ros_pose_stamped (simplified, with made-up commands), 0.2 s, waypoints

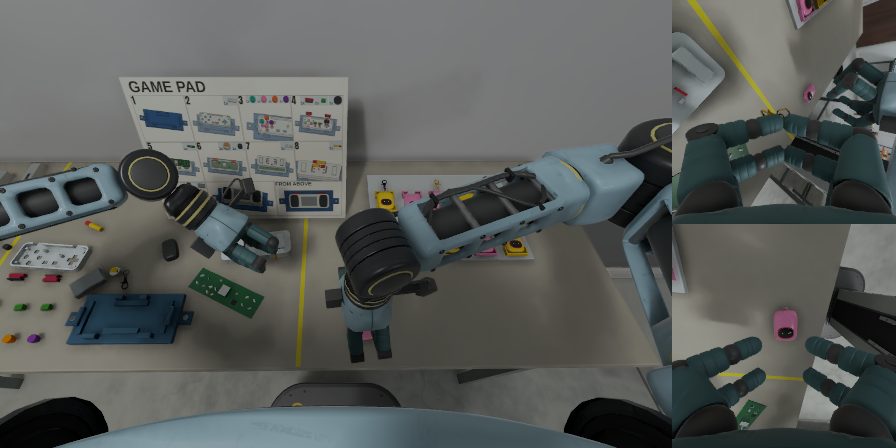R 259 -34 846, -1 0 -100, -99 -12 1, 38, tips 19 -27 111, 19 27 111, -19 27 111, -19 -27 111. L 344 113 870, -26 -67 -70, -43 -57 70, 0, tips 18 6 108, 19 -8 108, -19 -6 109, -19 7 109. Base. Head 0 56. Camera 130 8 1317, 55 0 -83, 0 -100 1
right_pose: {position: {x: 0.2592, y: -0.0337, z: 0.8463}, orientation: {x: 0.750, y: -0.662, z: -0.004, w: 0.006}}
right_gripper: {position: 0.0377}
right_thumb: {thumb_x: 0.0186, thumb_y: -0.0272, thumb_z: 0.1114}
right_index: {index_x: 0.0186, index_y: 0.0268, index_z: 0.1112}
right_middle: {middle_x: -0.0186, middle_y: 0.0270, middle_z: 0.1113}
right_ring: {ring_x: -0.0186, ring_y: -0.0267, ring_z: 0.1114}
left_pose: {position: {x: 0.3444, y: 0.1129, z: 0.8696}, orientation: {x: 0.884, y: -0.258, z: -0.031, w: 0.388}}
left_gripper: {position: 0.0000}
left_thumb: {thumb_x: 0.0182, thumb_y: 0.0064, thumb_z: 0.1080}
left_index: {index_x: 0.0186, index_y: -0.0078, index_z: 0.1083}
left_middle: {middle_x: -0.0186, middle_y: -0.0059, middle_z: 0.1087}
left_ring: {ring_x: -0.0186, ring_y: 0.0065, ring_z: 0.1086}
base: {forward: 0.0000, left: 0.0000, turn_left: 0.000}
head: {pan: 0.001, tilt: 0.979}

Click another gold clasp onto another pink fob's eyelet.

right_pose: {position: {x: 0.2555, y: -0.0381, z: 0.8471}, orientation: {x: 0.750, y: -0.662, z: -0.004, w: 0.003}}
right_gripper: {position: 0.0380}
right_thumb: {thumb_x: 0.0186, thumb_y: -0.0276, thumb_z: 0.1110}
right_middle: {middle_x: -0.0186, middle_y: 0.0276, middle_z: 0.1111}
right_ring: {ring_x: -0.0186, ring_y: -0.0272, ring_z: 0.1110}
left_pose: {position: {x: 0.3408, y: 0.1084, z: 0.8717}, orientation: {x: 0.885, y: -0.259, z: -0.030, w: 0.386}}
left_thumb: {thumb_x: 0.0181, thumb_y: 0.0046, thumb_z: 0.1070}
left_index: {index_x: 0.0186, index_y: -0.0051, index_z: 0.1067}
left_middle: {middle_x: -0.0186, middle_y: -0.0025, middle_z: 0.1065}
left_ring: {ring_x: -0.0186, ring_y: 0.0037, ring_z: 0.1069}
base: {forward: -0.0016, left: -0.0016, turn_left: 0.000}
head: {pan: -0.001, tilt: 0.977}
